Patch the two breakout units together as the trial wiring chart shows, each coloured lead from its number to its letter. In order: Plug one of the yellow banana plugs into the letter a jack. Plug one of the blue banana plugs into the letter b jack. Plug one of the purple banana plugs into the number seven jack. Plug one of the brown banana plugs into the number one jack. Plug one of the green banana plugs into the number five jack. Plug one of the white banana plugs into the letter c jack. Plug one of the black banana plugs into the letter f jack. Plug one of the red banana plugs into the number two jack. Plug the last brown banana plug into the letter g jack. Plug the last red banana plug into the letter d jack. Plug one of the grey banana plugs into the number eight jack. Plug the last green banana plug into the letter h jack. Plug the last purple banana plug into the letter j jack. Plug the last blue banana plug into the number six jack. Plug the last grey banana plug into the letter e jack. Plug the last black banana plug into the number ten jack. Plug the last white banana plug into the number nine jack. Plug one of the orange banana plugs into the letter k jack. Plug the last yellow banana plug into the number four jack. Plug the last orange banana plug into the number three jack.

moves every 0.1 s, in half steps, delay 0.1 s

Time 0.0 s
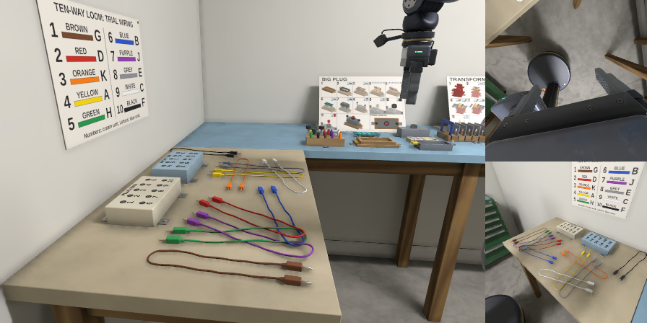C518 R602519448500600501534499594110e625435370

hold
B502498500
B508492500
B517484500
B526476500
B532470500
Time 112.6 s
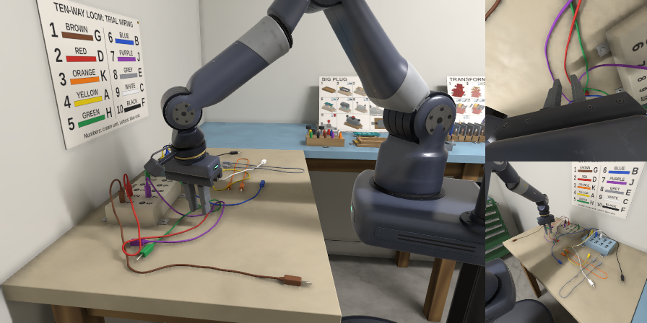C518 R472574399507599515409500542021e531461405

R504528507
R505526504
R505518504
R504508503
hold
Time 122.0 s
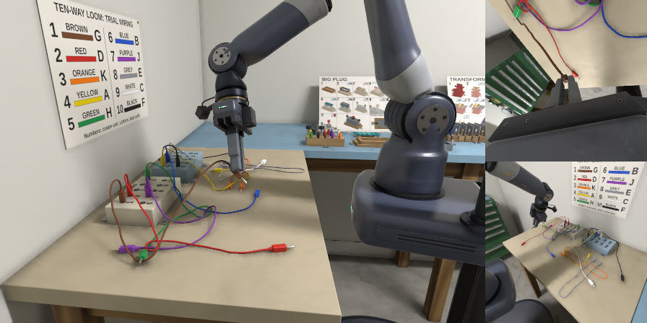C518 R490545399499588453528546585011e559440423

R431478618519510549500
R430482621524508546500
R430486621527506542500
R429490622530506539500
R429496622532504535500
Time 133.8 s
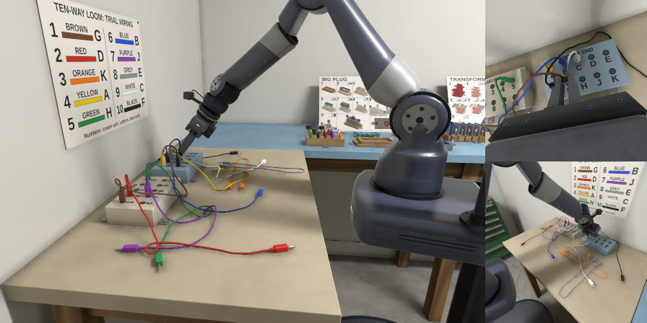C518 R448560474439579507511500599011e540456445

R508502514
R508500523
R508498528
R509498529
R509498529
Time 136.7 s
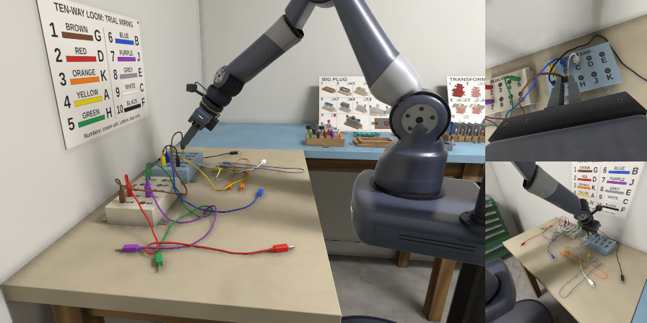C518 R451553475439579507511500599011e545452444

R507492521
R503504528
R498516526
R495522521
R495526512
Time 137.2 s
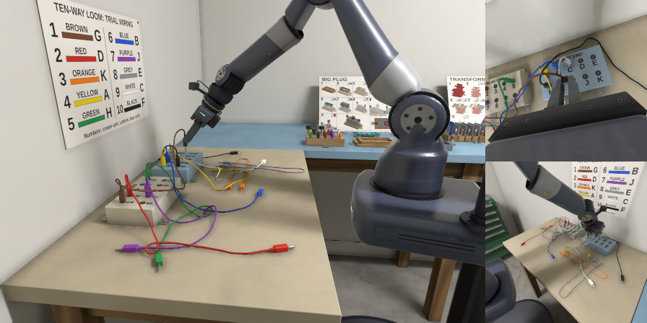C518 R451555481439579507511500599011e544454447

R497526506
R498518501
R500510500
R502502499
hold
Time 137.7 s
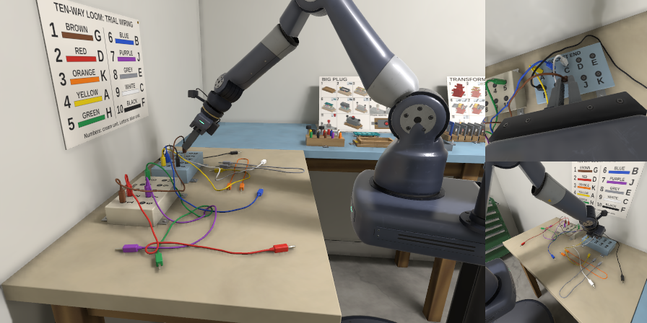C518 R450560482439579507511500599011e541456448

hold
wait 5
R513492491
R521486480
R521486471
R513492466
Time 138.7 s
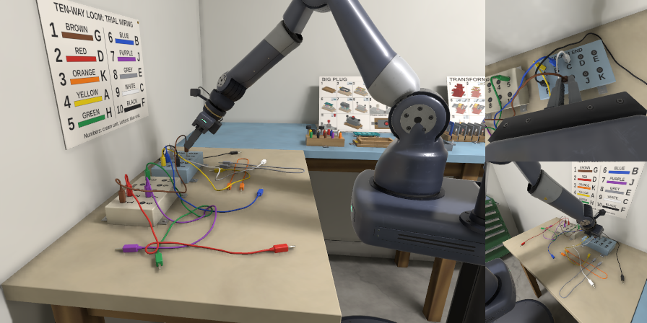C518 R453558478439579507511500599011e544453446

R505500468
R501508472
R499514485
R500516496
R501512511
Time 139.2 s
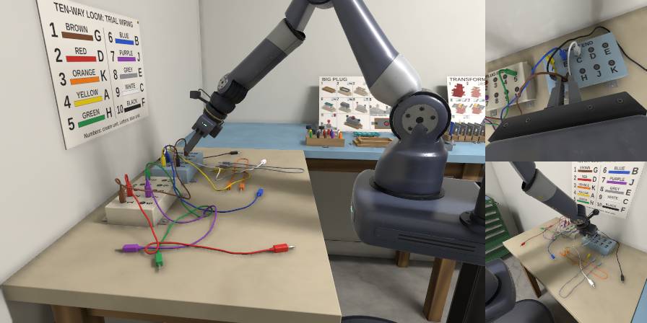C518 R453560472439579507511500599011e543453444

R503504523
R503500530
R502498533
R503498535
R503498532
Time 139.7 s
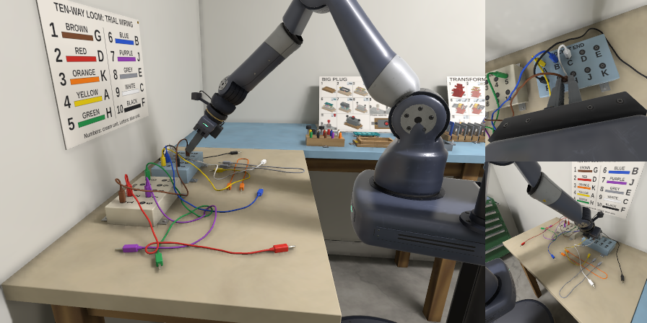C518 R453561480439579507511501599011e542455448

R505498527
R504498520
R503498510
R502498499
R500496482
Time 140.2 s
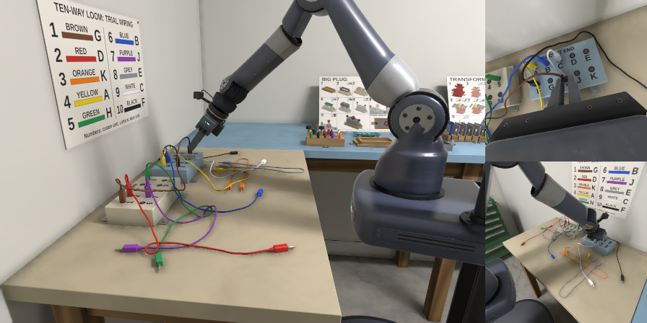C518 R453561484439579507511500599011e543456450

R496496471
R492494464
R490496464
R489496470
R486496478
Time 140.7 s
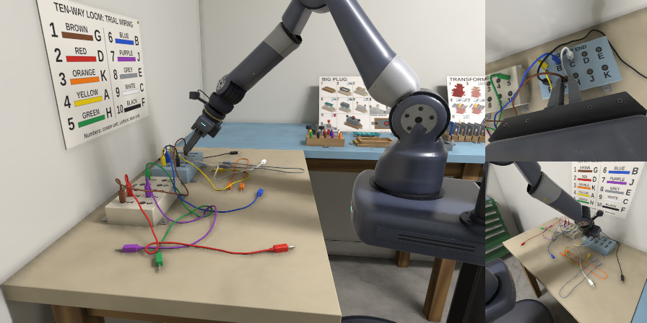C518 R451560476439579507511500599011e542455446

R487496489
R489498497
hold
hold
hold
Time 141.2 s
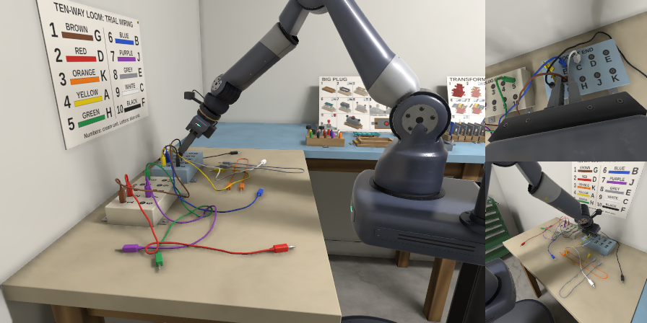C518 R448560474439579507511500599011e540455445

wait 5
R499500494499514498500
R497500486499526498500
R494500485500520500500
R494502494
R497504499
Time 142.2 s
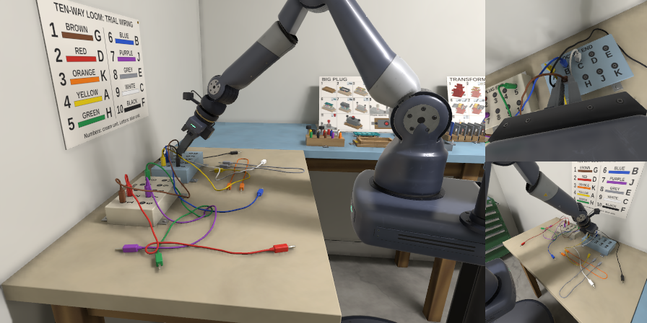C518 R447560472440579514523501597011e539455442

R501502502
R502498508
R504498512
R504498512
R505498509
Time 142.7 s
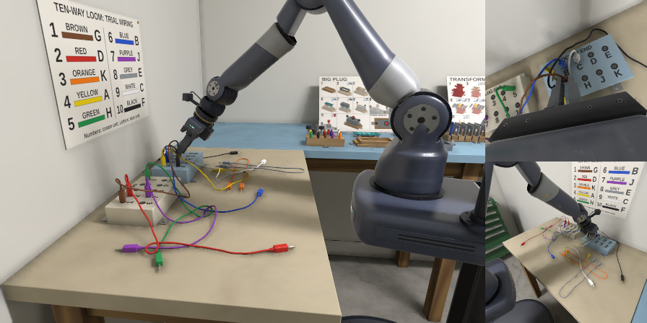C518 R447561474440579514524501597011e539456443

R506498503
R509498500
hold
R504500500
R503504501
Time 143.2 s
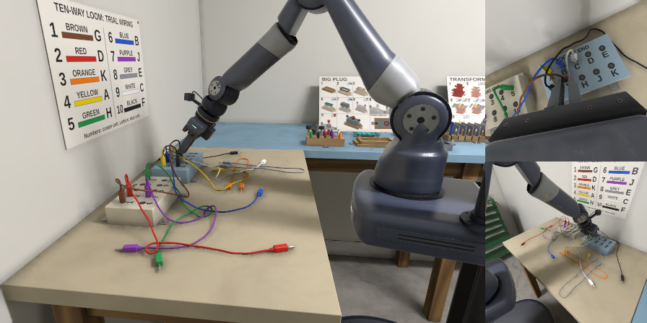C518 R448561474440579514524501597011e539456443

R503506501
R502510499
R502514499
hold
hold
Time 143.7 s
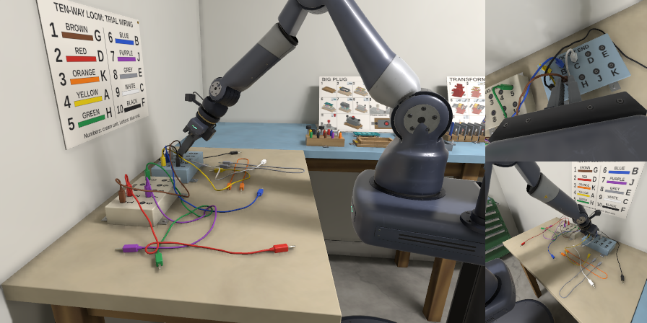C518 R448561474440578514524501597011e539456443

R499508503
hold
R501506502
R501514502
R501524502
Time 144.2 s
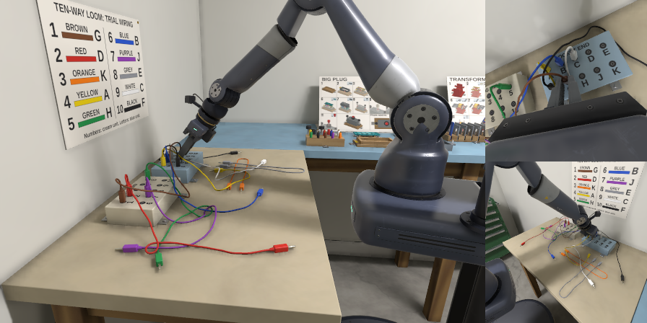C518 R448563474440579514524501597011e538457443

R501530502
R501536502
R499536503
hold
R501520502
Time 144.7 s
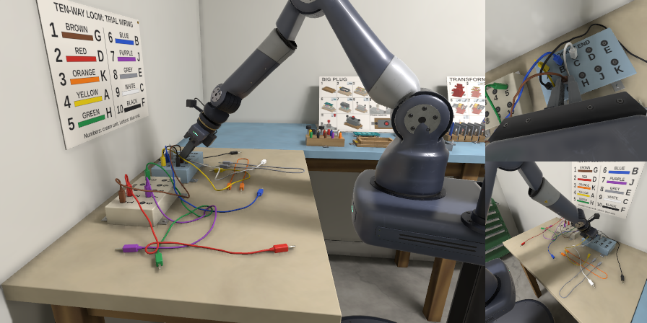C518 R448566474439578514524501597011e537458444

R501510502
R501504502
R501500502
hold
hold
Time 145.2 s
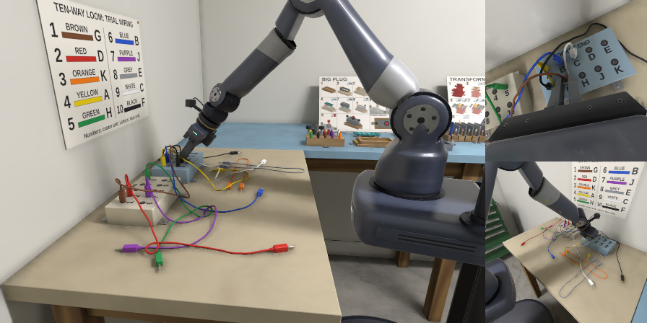C518 R448565474440579514524501597011e537458444

R501500502500500500513
hold
hold
hold
R504496498
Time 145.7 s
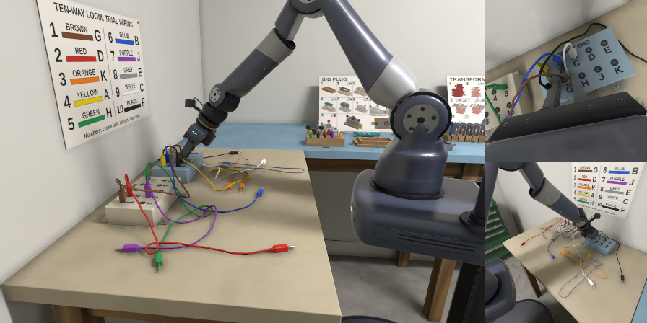C518 R448566475440579514524501597024e537458444

R510484497
R517470493501500502500
R528458485
R537448471499498503500
R545442453492496498500
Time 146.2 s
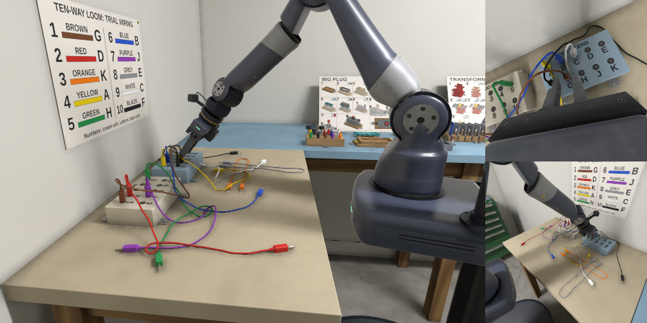C518 R451560473440579514524501597024e542453442

R556444434484492491500
R561452414477490483500
R565460396473488476500
R565474388473484467500
R565484384475482461500
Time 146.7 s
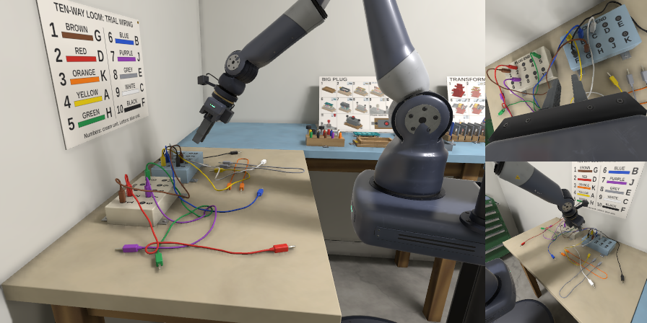C518 R467546450451587495517515597024e559441431

R560494382478482459500
R559498380483480455500
R559504380487478450500
R558506383491476448500
R557508386498474449500
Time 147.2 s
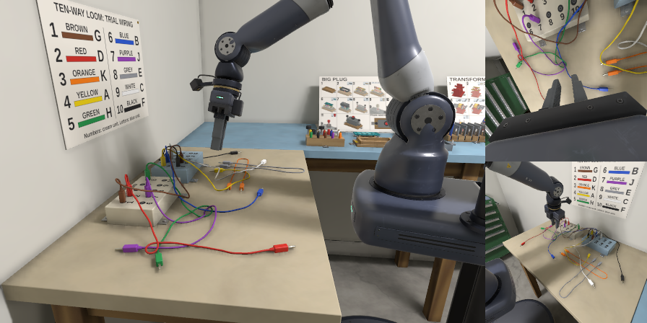C518 R483545418491596475508526596024e556441423

R555510387504472448500
R554514388509472448500
R552518393513472448500
R550528399520472449500
R544536409523472454500
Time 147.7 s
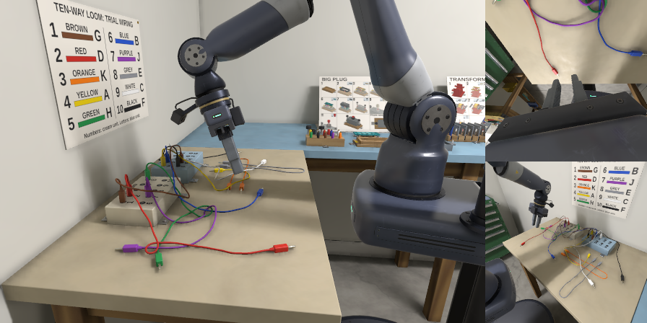C518 R497549388542590487494517598024e540452407

R538548426524476460500
R529554444524482465500
R519556467518490475500
R512554480511494483500
R507542492504496491500
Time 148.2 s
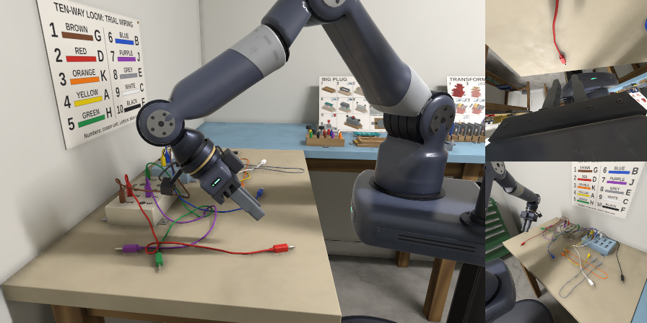C518 R504563372569571513480501598024e526472390

R504532495502498495500
R502518499
hold
hold
hold
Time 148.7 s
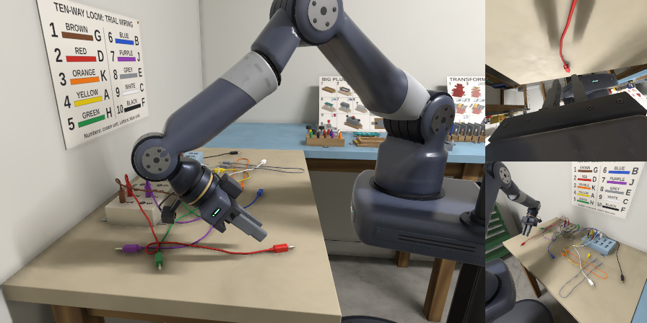C518 R505569371571568515479500598024e524476389

hold
R513508507
R524520512
R534526513
R538528512501498502500
R532528510
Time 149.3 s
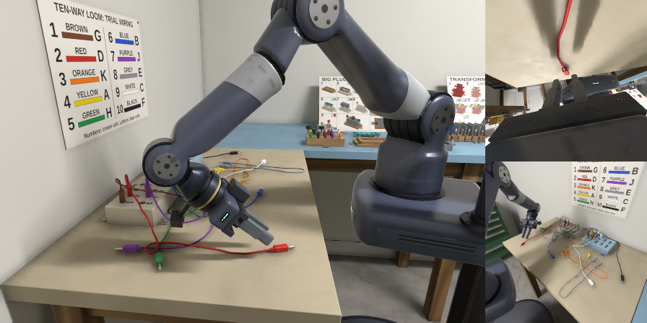C518 R510574373571568515479501598024e525475389

R525526509
R516518505
R510510502
R505504502
hold
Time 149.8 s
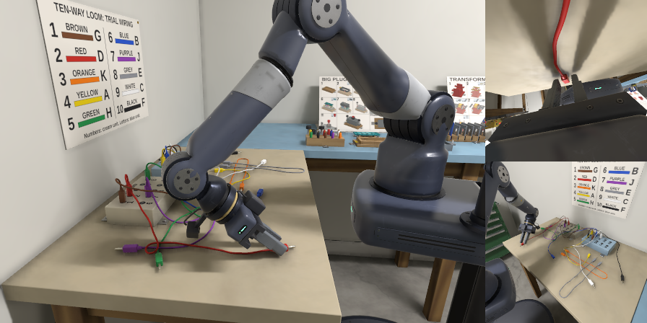C518 R515579374571569516478500598024e525475388

R501500502
hold
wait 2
R501498502500500500476
hold
hold
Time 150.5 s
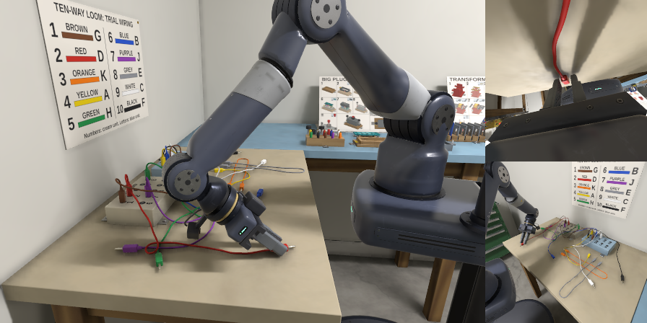C518 R515579374571569516478500598013e525475388

hold
hold
hold
R501488502499500503500
R500470504498502505500
R494450514492506511500
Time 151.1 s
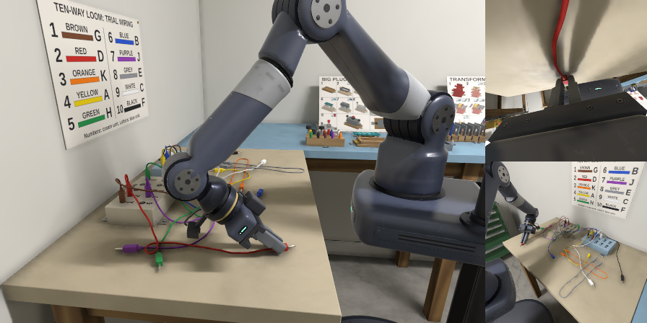C518 R515578374570570516478500598011e526473389

R484434529483510516500
R472426549476516524500
R460426566469524532500
R452432580466528538500
R445442588469528544500
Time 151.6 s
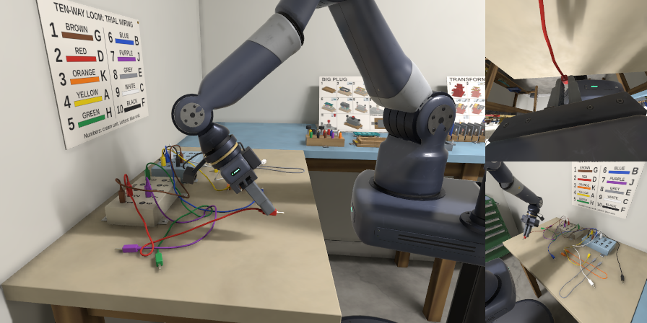C518 R508562384557582495489514598011e536456404

R438448596475528547500
R436454602481526549500
R432460606486524550500
R431464609492524549500
R429468610498522548500
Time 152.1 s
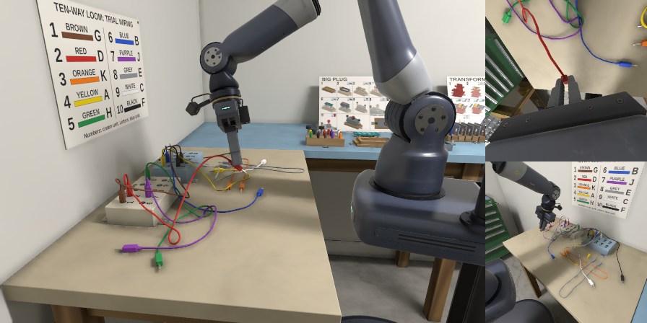C518 R489547414507593465503535594011e555442426

R427472614504520550500
R425478615509516547500
R425482615513514545500
R425486615517514541500
R425490615521514539500
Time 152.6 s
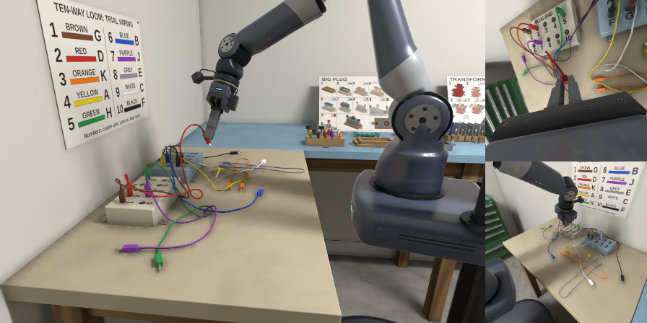C518 R470541445462588473503531595011e558442435

R423494615521512536500
R421500616524510533500
R424510613527510529500
R429522606527510524500
R438534592524510519500
